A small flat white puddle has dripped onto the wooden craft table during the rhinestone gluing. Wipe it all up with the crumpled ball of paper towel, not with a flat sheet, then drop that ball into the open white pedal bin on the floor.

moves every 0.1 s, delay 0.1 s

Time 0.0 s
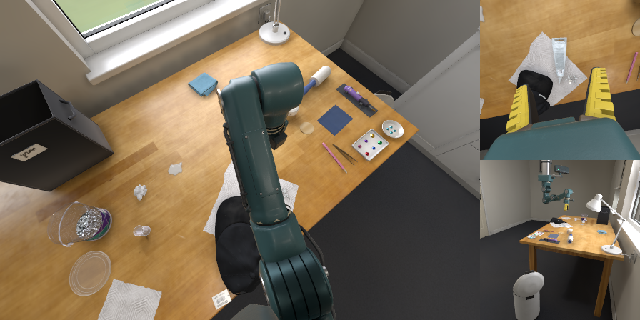C569 R514617302500600500579500562092e520581231

hold
R492500498
R479500496501500501500
R465500492
R456500490502500501500
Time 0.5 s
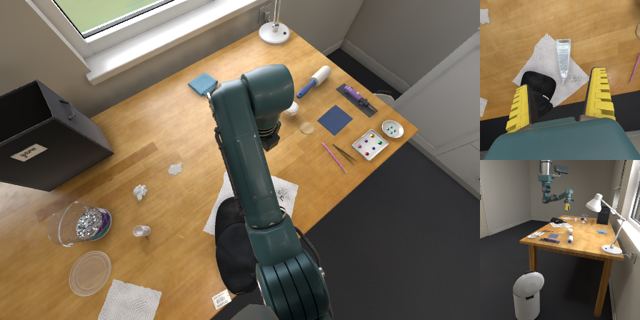C569 R508617301499600501579500562092e519582230

R450500489502500502500
R448500488502500502500
R448500489502500502500
R448500489502500502500
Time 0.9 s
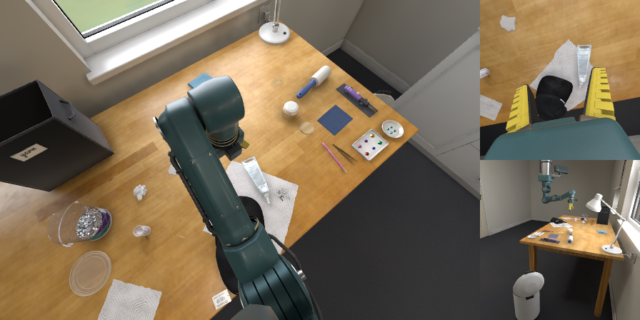C569 R487616295498600504579499562092e513582227

R449500488502500502500
R449500488502500502500
R449500489502500503500
R449500489
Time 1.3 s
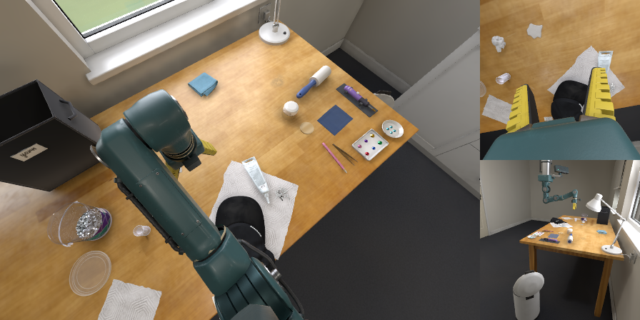C569 R465617290496600507579499561092e505582225

R448500489502499502500
R448499489502499502500
R449499489502500503500
R449500489502500503500
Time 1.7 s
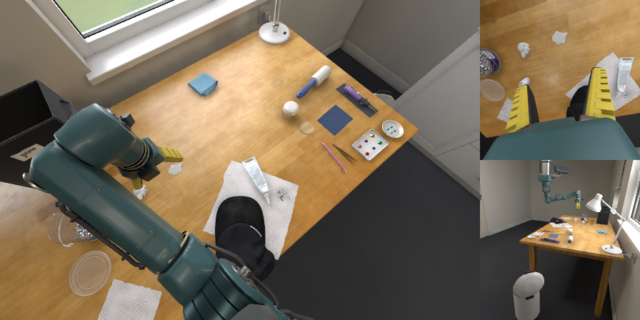C569 R443616285494599509579499562092e494580225

R448500489502500502500
R449500489503500502500
R456499491
R466500493501500502500
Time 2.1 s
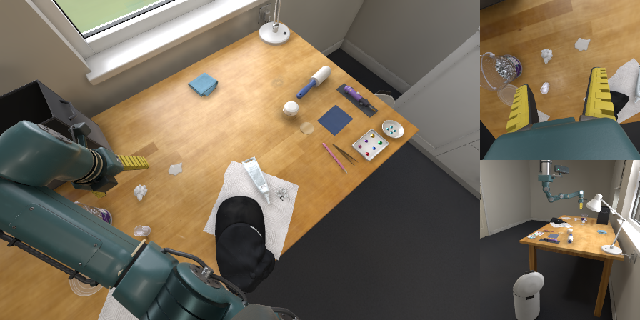C569 R421617280492599512579499562092e482575224

R479499496501500502500
R492500498
hold
hold
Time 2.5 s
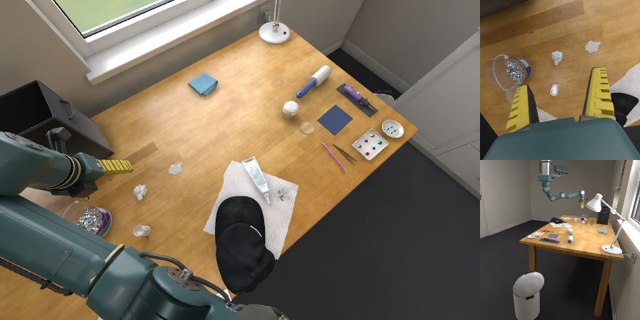C569 R414616278490599513579500562092e476572224

hold
R500500501
Re500508500
R500504501e499511501
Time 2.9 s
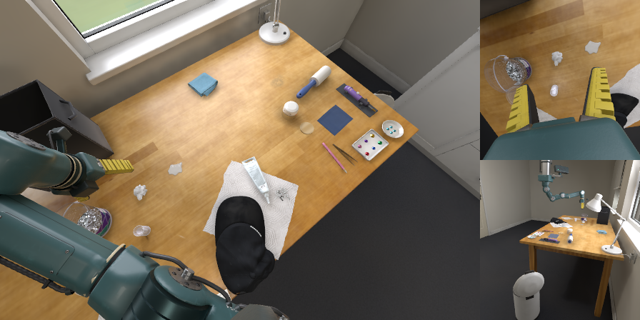C569 R414616278490599513579500562092e476572224

R500510500
R501516499e500518500
R500520500e501522500
R501528500e501527500
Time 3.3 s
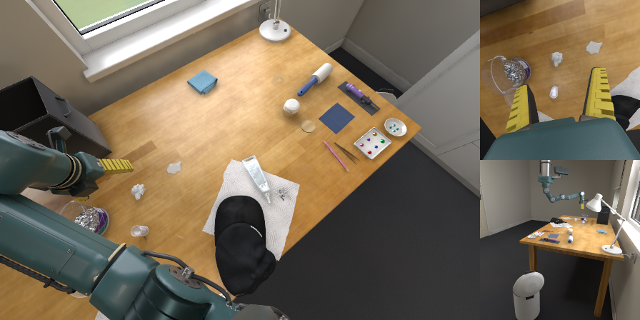C569 R414617278490599513579500562092e476572224

R500527500e501525500
R500525500e501524500
R500522500e500522500
R500521500e500521500
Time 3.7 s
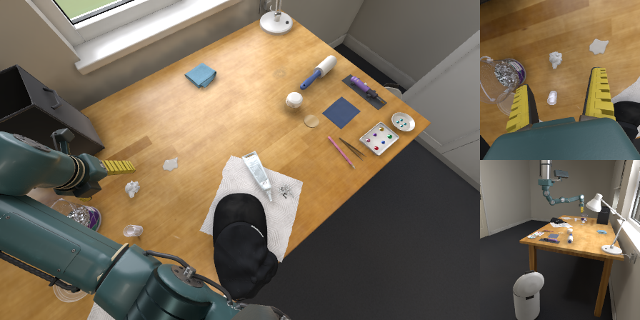C569 R414618278490599513579500562092e476574224

R500521500e500521500
R500521500e500521500
R500521500e500521500
R500520500e500520500
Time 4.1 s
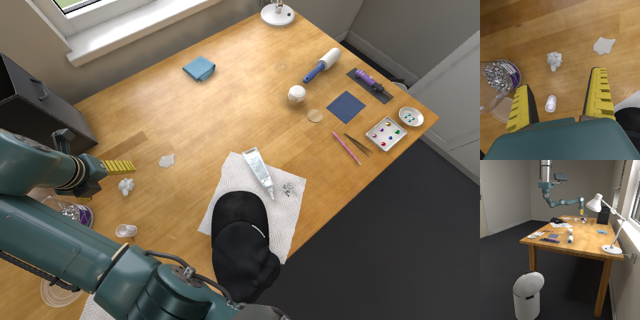C569 R414618278490599513579500562092e476574224

R500519500e500519500
R500519500e500519500
R500518500e500519500
R500519500e501519500
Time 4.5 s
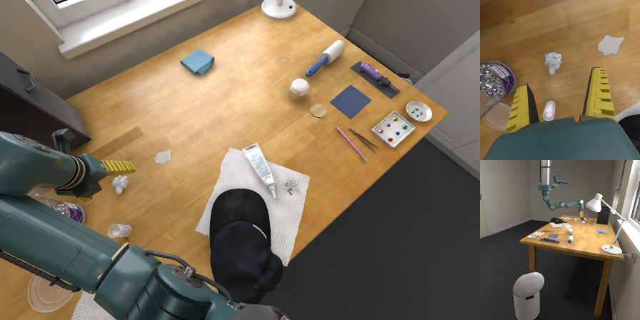C569 R414618278490599513579500562092e476574224

R500517500e500518500
R500515500e500517500
R500510500e500514500
hold
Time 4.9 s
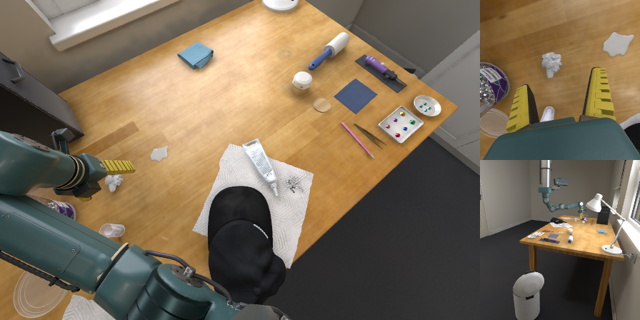C569 R414618278490599513579500562092e476574224

hold
hold
hold
hold
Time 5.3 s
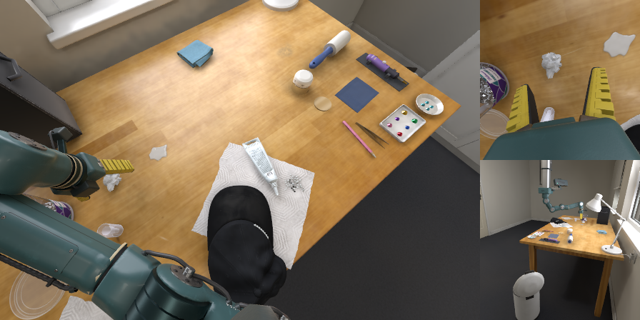C569 R414617278490599513579500562092e476575224

R492505505501500501500
R485509509502500501488
R483514510502500501500
R486518508501499502478
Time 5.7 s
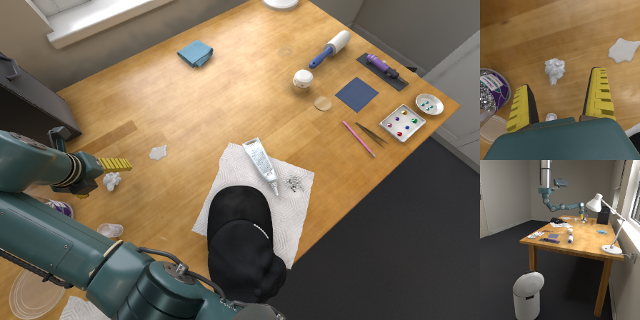C569 R410619281489598515579500562089e474574225

R492520504501499501500
R497518502
R499511500
hold
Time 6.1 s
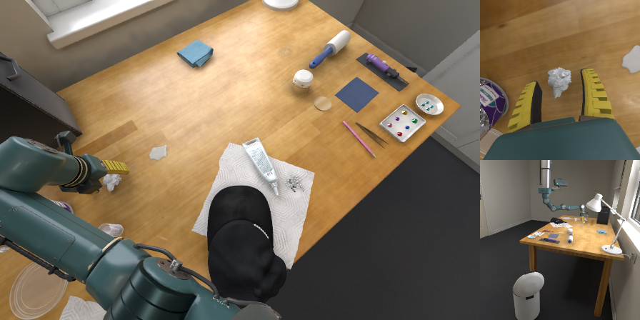C569 R407627282488598515578500562070e471574226

hold
hold
R500501500500500500460
R500501500500500500460
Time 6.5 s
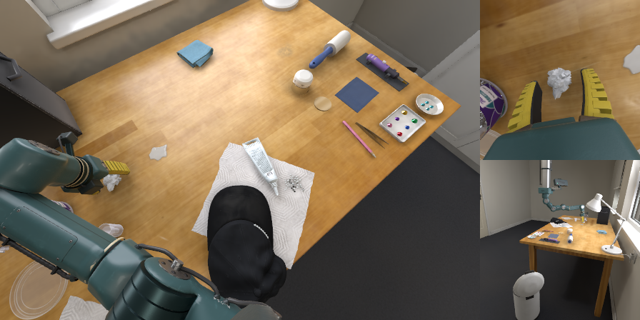C569 R407627282488598516578500562070e472575226

R500500500500500500460
R500499500500500500460
R500500500500500500460
R500500500500500500490
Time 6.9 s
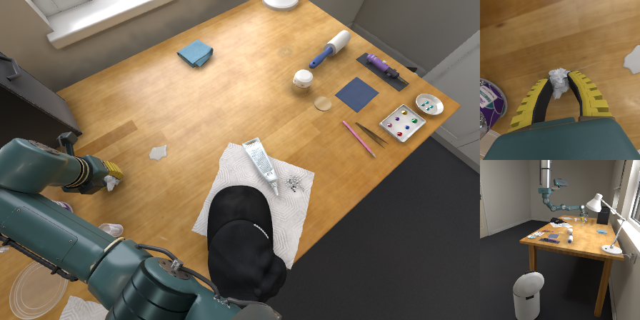C569 R407627282488598516578500562024e472575226

R500500500500500500492
R500500500500500500493
R500500500500500500478
hold
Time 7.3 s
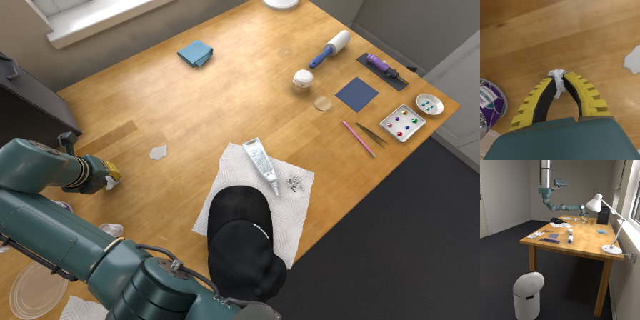C569 R407628282488598516578500562009e472575226

hold
hold
R501498500
R504489502
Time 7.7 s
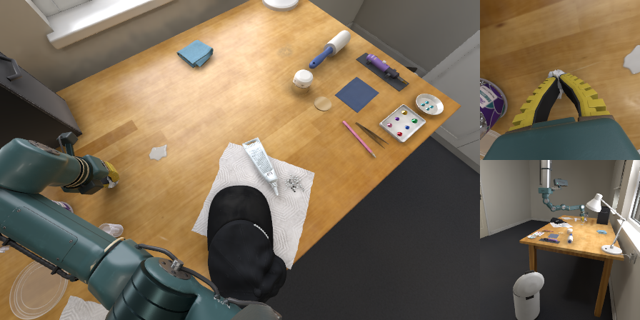C569 R407627282488598516578500562000e472575226

R510480506
R524484516
R539495524
R546502527
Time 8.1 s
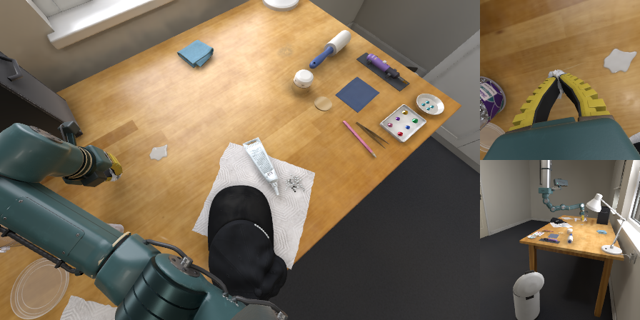C569 R414621287487598516578500562000e475575227

R543503526
R535506521
R526508516
R514506508
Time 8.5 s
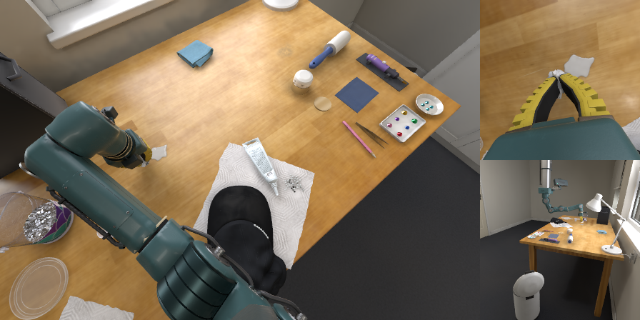C569 R431623297487598516578500562000e484580231

R504501503
hold
R500500500
hold
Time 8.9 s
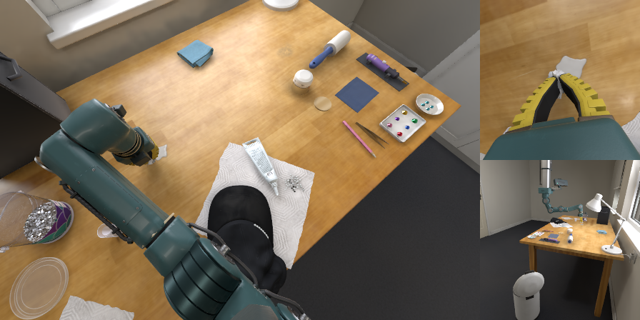C569 R433624298488598516578500562000e486581232

R500501500
R500507500
R500513500
R500515500
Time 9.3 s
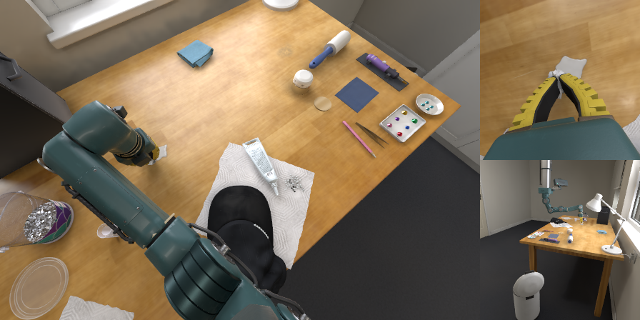C569 R433626298488598516578500562000e486582232

R501513501
R504508504
R509503509
R516501515
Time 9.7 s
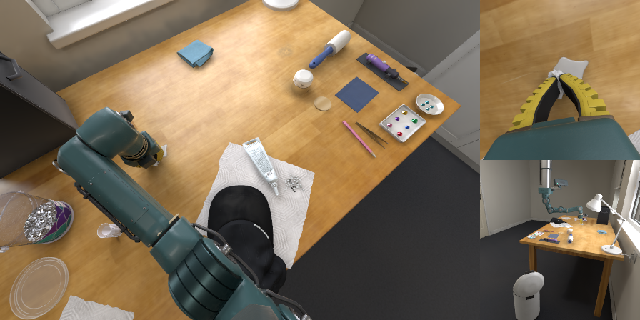C569 R434630300488598516578500562000e487584232

R521501518
R519501516
R513501511
R502501503
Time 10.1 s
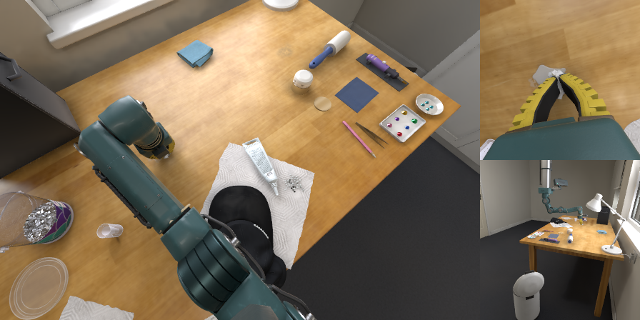C569 R441630306488598516578500562000e489584235

R491501495
R481500487
R476500483
R479501485
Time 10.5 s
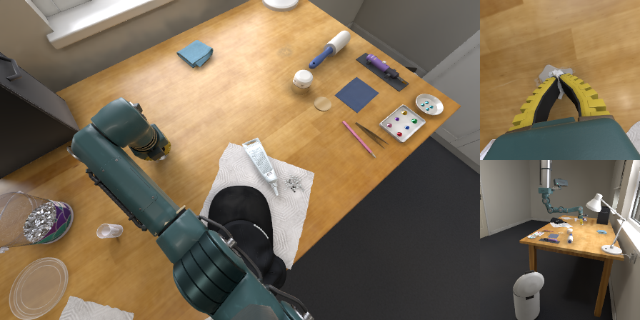C569 R437630303488598516578500562000e488583235

R486500491
R497500500
R508501508e503504504
R518501516
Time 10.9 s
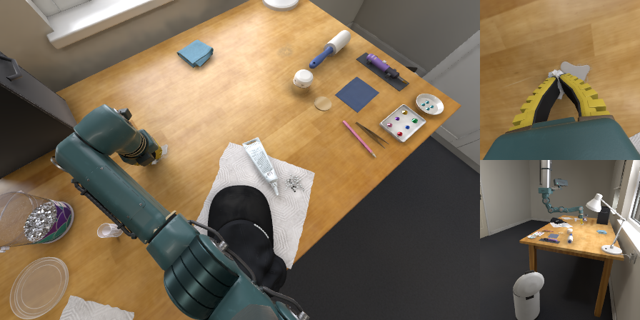C569 R433630301488598516578500562000e485582233

R524500520
R522500519
R514501513
R501501503
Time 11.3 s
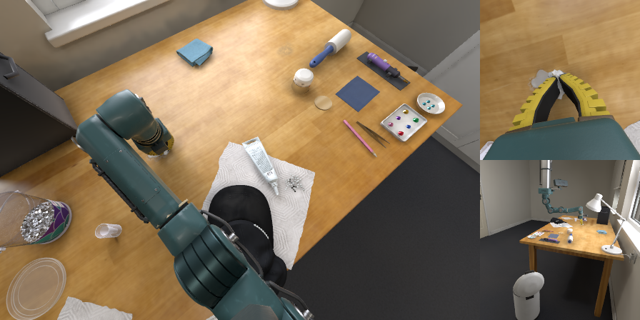C569 R441629309488598516578500562000e488582237

R490500494
R480500487
R474501482
R477501484
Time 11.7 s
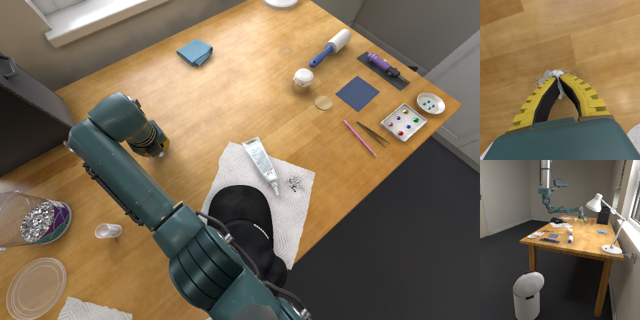C569 R436629306488598516578500562000e487582237

R485500490
R496500499
R508501508
R518501516
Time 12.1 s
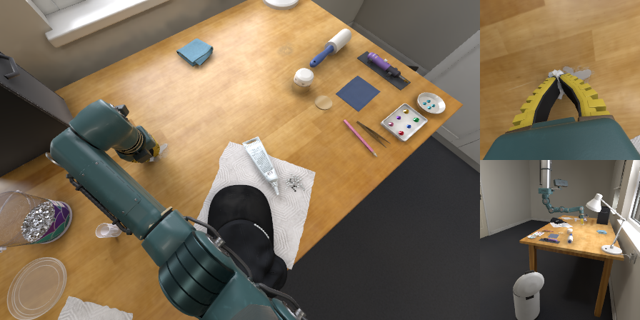C569 R431629303488598516578500562000e484581235

R524501520
R521501518
R514501513
R502501504
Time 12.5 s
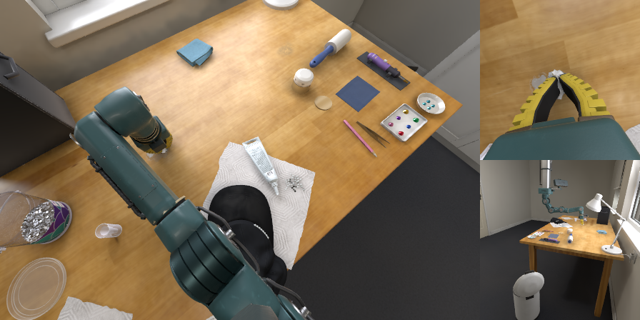C569 R440629310488598516578500562000e487581238

R491500494
R480500486
R473500482
R476500484
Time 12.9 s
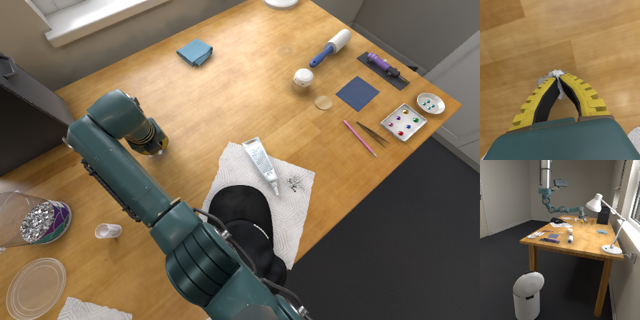C569 R435629307488598516578500562000e486581238

R484501489
R497501499
R508500508
R518500517
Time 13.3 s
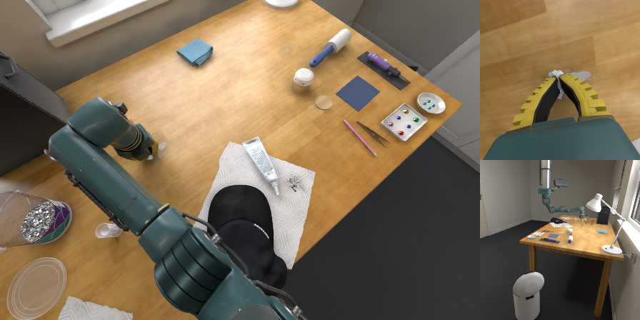C569 R430629304488598516578500562000e483580236

R524501521
R521501518
R514501512
R502500503
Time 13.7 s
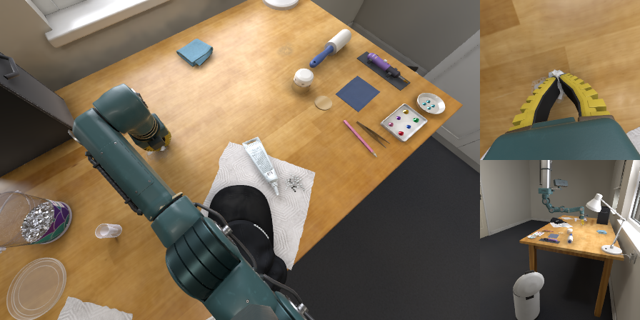C569 R438629312488598516578500562000e486580240

R491500494
R480500486
R474500482
R476500484
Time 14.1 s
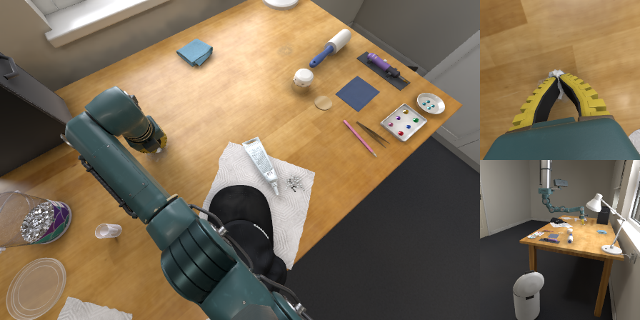C569 R434629309488598516578500562000e484579239

R484501490
R497501500
R508500509
R518501516
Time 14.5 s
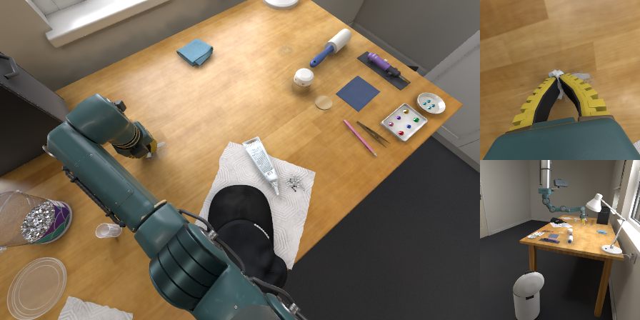C569 R429629306488598516578500562000e481578238

R523501520
R521500518
R515500513
R502501503
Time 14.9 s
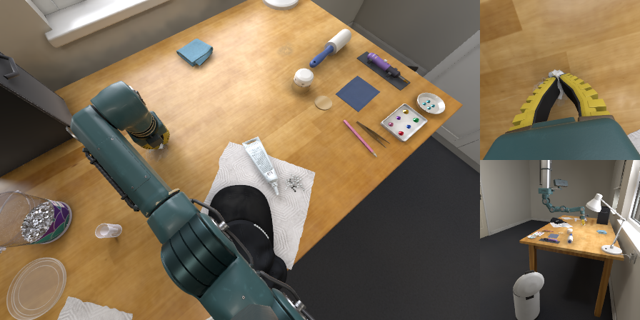C569 R437629313488598516578500562000e484578241

R490501494
R480500486
R474500482
R477501484
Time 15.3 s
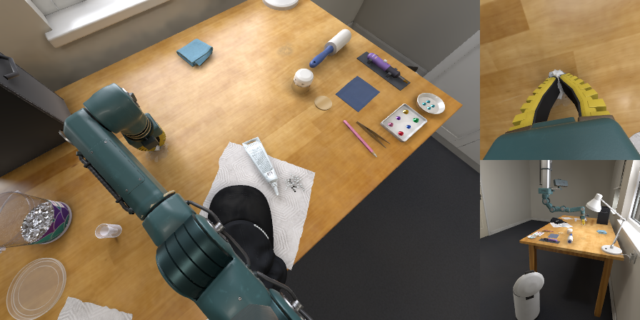C569 R432629310488598516578500562000e483578241

R484500490
R497500499
R508501508
R518501516
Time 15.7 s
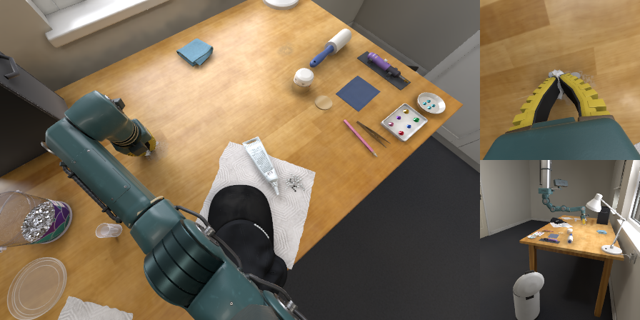C569 R428629308488598516578500562000e480577239

R523500520
R521500518
R515501514
R507501507
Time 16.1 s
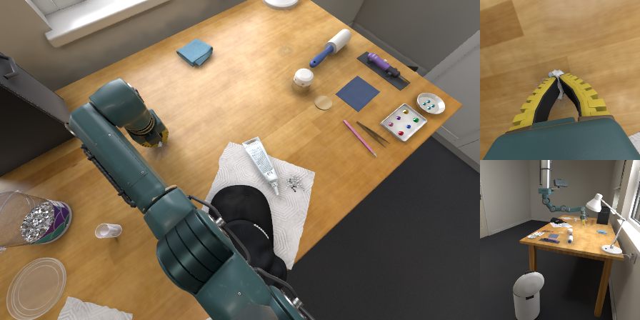C569 R436629315488598516578500562000e483577243

hold
R501500500
hold
hold
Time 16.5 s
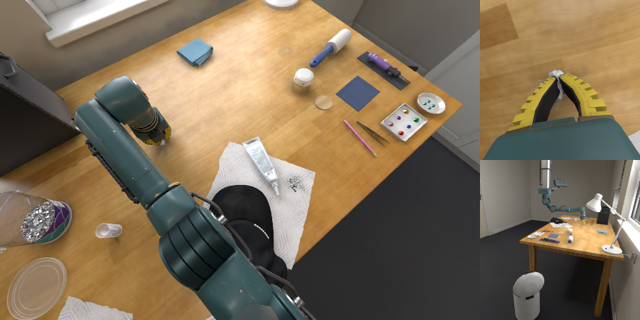C569 R437629316488598516578500562000e484576244

R488501492
R477501484
R472501479
R478501481
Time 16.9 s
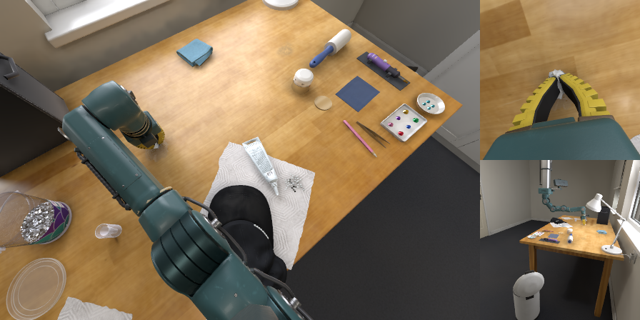C569 R431629312488598516578500562000e482576242

R497501495
R516501510
R526501518
R524501516
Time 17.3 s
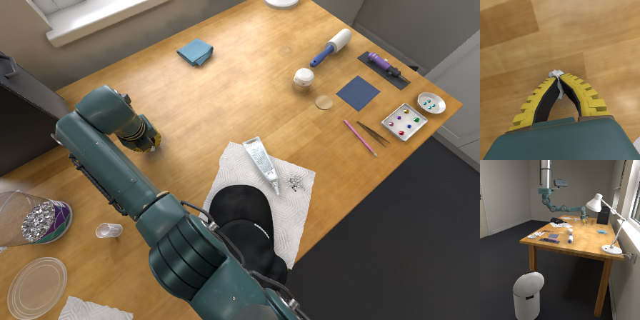C569 R432629312488598516578500562000e481577241

R506501502
R487501487
R476501479
R478501480
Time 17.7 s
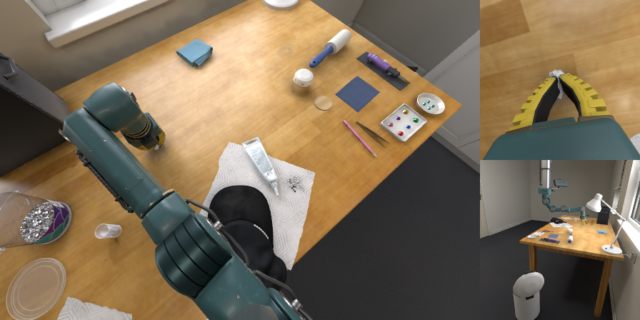C569 R432629311488598516578500562000e483578241

R496501495
R516501509
R527501518
R524501517
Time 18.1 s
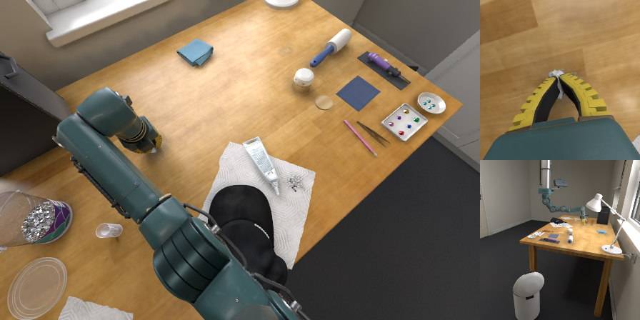C569 R433629310488598516578500562000e482578240

R505501503
R487501487
R476501478
R478501480
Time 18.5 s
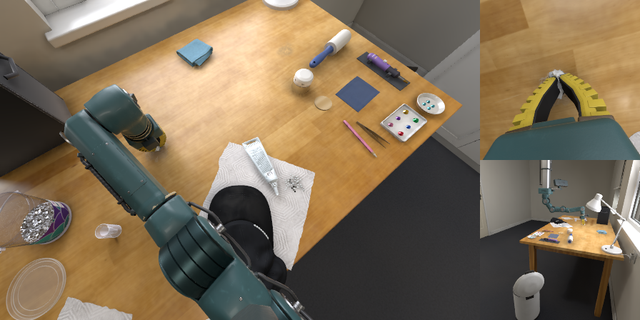C569 R433629310488598516578500562000e483579240

R496501495
R516501510
R527501518
R525501517
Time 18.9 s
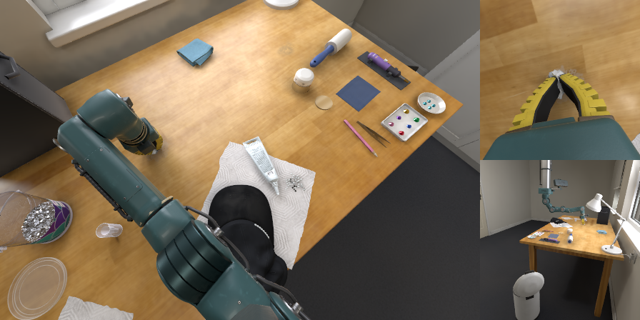C569 R433629309488598516578500562000e483580239

R506501503
R487501488
R476501479
R478501480
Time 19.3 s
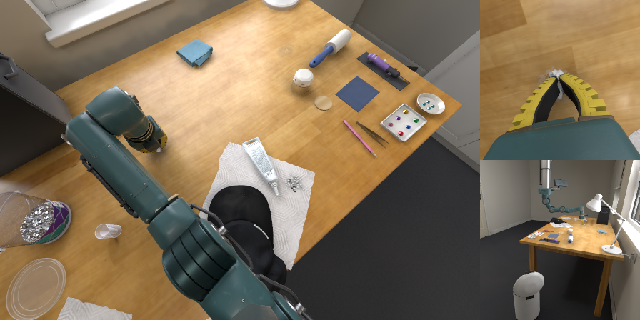C569 R434629309488598516578500562000e484581239

R496501494
R515501509
R526501518
R524501517
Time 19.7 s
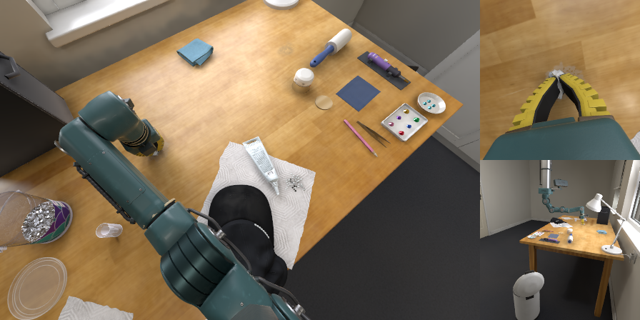C569 R434629308488598516578500562000e484581238

R506501502
R487501487
R476501479
R478501480
